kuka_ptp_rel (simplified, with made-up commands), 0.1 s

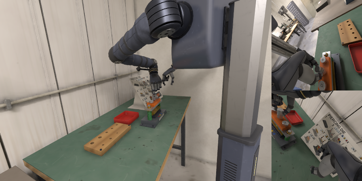R joints 28 72 -47 124 61 -50 8, 431 -250 1014, -1 -4 -100, 76 65 -3, 25, tips 15 19 124, 15 75 125, 7 44 74, -10 41 66, -21 39 60. L joints 75 4 -100 88 -76 103 49, 351 2 994, -1 -1 -100, 79 -61 0, 10, tips 17 -29 124, 15 -63 126, 6 -45 63, -10 -43 56, -22 -41 51. Torso joints 843. Base. Camera -240 598 1206, 78 -59 -21, -62 -78 -8

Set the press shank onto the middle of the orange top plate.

R: PTP_REL {A1 0.08, A2 -0.07, A3 0.01, A4 0.09, A5 -0.07, A6 -0.18, A7 0.12}
R: GRIP(25.0)
L: PTP_REL {A1 0.53, A2 -1.51, A3 -1.22, A4 2.03, A5 -4.00, A6 2.24, A7 -7.41}
L: GRIP(0.0)
